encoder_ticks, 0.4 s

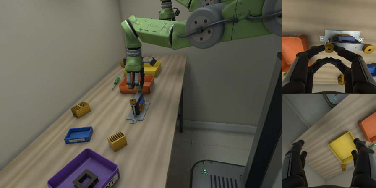R joints 36 -22 93 43 115 154 23, 408 -431 229, 0 0 -100, 55 84 0, 126, tips 18 -74 147, 18 74 147, -18 74 147, -18 -74 147. L joints -29 -14 78 30 33 -110 -23, 480 -12 92, 7 1 -100, -5 100 0, 18, tips 19 17 146, 18 -17 146, -18 -5 142, -18 6 142. Torso joints 776. Base. Camera 212 621 435, 32 -81 -49, -95 -31 -11
2452,1803,3106,2542,3357,3797,2305,126,18,-74,147,18,74,147,-18,74,147,-18,-74,147,1719,1891,2936,2387,2428,794,1788,18,19,17,146,18,-17,146,-18,-5,142,-18,6,142,776,0,0,2048

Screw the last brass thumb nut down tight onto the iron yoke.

2452,1803,3106,2543,3358,3797,2305,126,18,-74,147,18,74,147,-18,74,147,-18,-74,147,1718,1900,2882,2459,2485,762,1200,3,19,0,139,18,5,135,-18,7,135,-18,-5,136,776,0,0,2048
